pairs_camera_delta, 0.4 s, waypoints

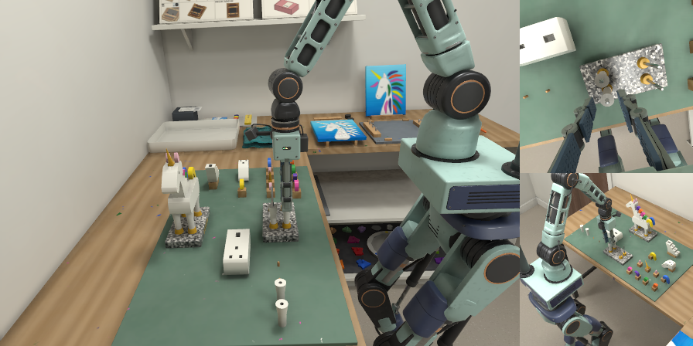R 66 63 892, 4 91 42, 1 -42 91, 39. Base. Camera 547, -4 -91 -42

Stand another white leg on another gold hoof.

position x=-5 y=-18 z=-43 rotation rx=+0.0 ry=-0.2 rz=-0.2 | base forward=+0 left=+1 turn_left=+0.0
